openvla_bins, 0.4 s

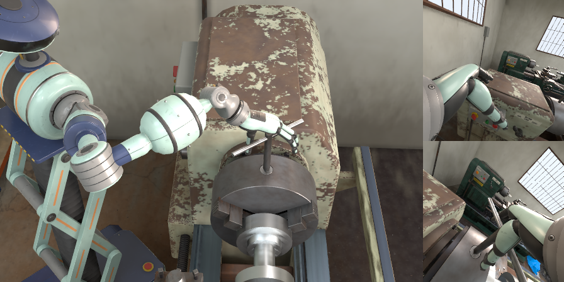R 151 15 1470, 21 73 65, 98 -14 -16, 96, tips 12 -11 123, 28 102 126, 4 107 125, -12 107 121. L -286 -489 1747, 48 88 4, -84 47 -28, 96, tips 15 12 123, 21 -106 124, 4 -106 125, -13 -107 122. Camera 1101, -1 -71 -71

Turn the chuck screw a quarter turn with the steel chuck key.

130 132 123 121 103 106 255 128 128 128 125 131 127 128 128 128 128 128 128 128 128 128 128 128 128 255 128 128 128 128 128 128 128 128 128 128 128 128
